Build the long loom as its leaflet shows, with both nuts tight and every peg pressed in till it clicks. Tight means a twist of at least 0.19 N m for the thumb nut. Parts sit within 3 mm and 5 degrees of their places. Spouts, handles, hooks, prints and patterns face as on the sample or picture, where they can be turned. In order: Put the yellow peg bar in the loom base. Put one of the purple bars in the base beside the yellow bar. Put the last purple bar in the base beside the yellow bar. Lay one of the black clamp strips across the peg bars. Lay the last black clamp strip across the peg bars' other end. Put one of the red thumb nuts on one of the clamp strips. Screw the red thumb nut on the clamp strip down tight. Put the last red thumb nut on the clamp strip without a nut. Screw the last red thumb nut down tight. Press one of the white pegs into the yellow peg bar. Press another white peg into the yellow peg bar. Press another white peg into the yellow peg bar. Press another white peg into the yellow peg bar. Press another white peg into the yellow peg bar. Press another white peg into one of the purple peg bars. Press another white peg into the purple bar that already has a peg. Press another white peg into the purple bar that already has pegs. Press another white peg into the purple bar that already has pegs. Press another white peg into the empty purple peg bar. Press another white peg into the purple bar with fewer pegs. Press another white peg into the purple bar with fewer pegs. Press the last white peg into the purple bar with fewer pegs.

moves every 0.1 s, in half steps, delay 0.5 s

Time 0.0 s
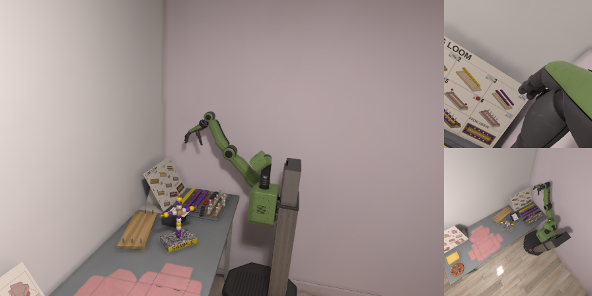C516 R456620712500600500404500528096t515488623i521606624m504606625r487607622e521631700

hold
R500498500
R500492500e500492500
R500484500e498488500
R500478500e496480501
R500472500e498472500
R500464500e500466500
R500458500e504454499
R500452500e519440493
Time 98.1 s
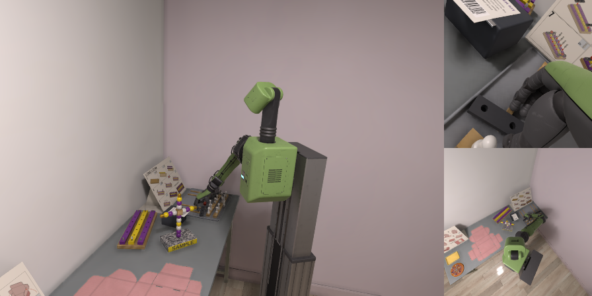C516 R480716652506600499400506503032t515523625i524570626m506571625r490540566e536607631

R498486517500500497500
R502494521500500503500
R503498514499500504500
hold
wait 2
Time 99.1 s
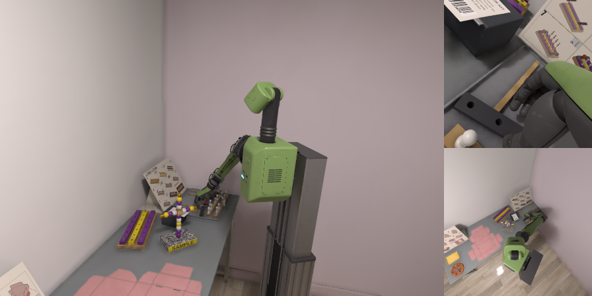C516 R480713656507600499400507503032t515523625i524570626m506571625r490540566e534606631

R500512500
hold
hold
hold
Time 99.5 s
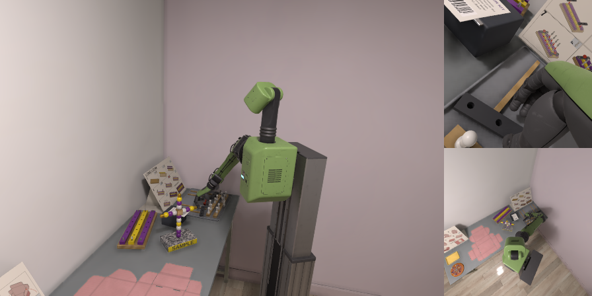C516 R479713656507600499400507503032t515523625i524570626m506571625r490540566e534606631

R500504500500500503500
R500512500502500507500
R501516499500500508500
R501514499500500508500
R501510499
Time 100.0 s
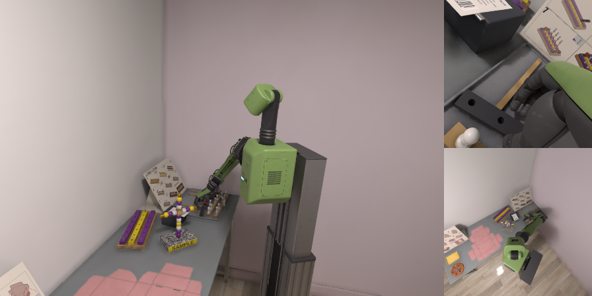C516 R480715656507600499400507503032t515523625i524570626m506571625r490540566e534608631

hold
hold
Rt500506500i500495500m500496500
Rt500507500i500494500m500495500
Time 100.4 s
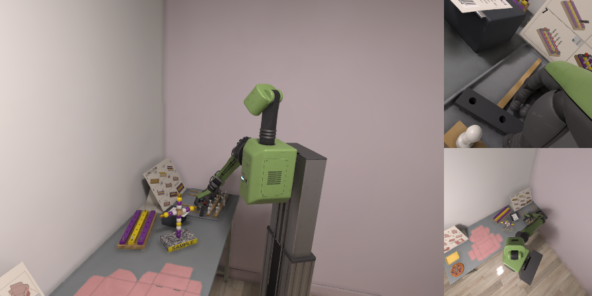C516 R479717656502600499400503503032t515523625i524570626m506571625r490540566e536612630

Rt500507500i500494500m500495500
Rt500503500i500494500m500495500
Rt501504498i499498499m500499499
Rt501509497i499496498m500498498r500500499
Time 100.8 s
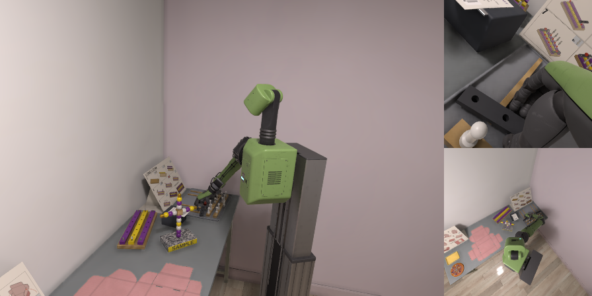C516 R479719656500600499400500503032t515523625i524570626m506571625r490540566e538614629

Rt502514496i499495498m500497498r500500497
Rm500495499
Rt501512497m500495499r500500497
Ri499493498r500500497
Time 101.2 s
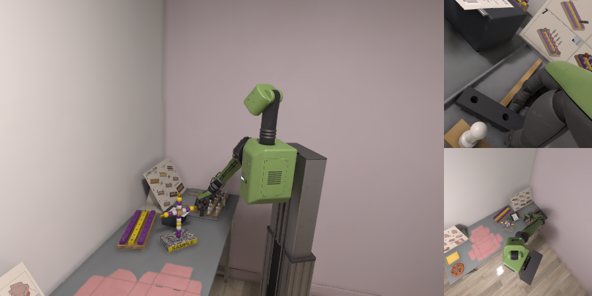C516 R479719656500600499400500503023t514527625i524565626m506566626r490540566e537614629

hold
Rr500500497
hold
R500498500r500501497
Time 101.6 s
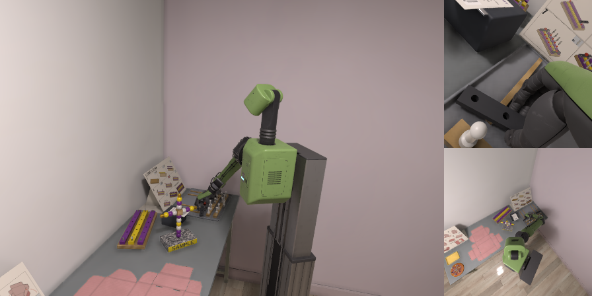C516 R479719656500600499400500503022t515529624i524566626m506567625r490540563e537614629

R500490500e500492500
R500478500e500480500
R500462500r500501498e499464501
R501450499e497452503
R501444499e494446503
